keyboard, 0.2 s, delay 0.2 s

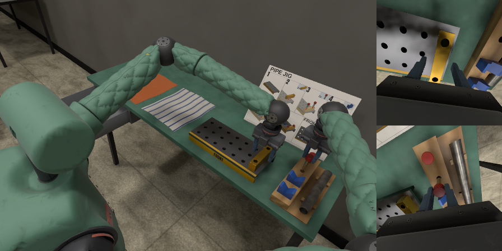R 496 685 644, 0 100 0, 61 0 -79, 27. L 329 717 687, 0 100 0, 72 0 -69, 62. Base. Camera 1665, 2 64 76, 100 -4 0

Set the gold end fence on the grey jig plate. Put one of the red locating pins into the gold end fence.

R> a10 r9 w6 e8 x27 L> a12 r24 w33 q6 x3
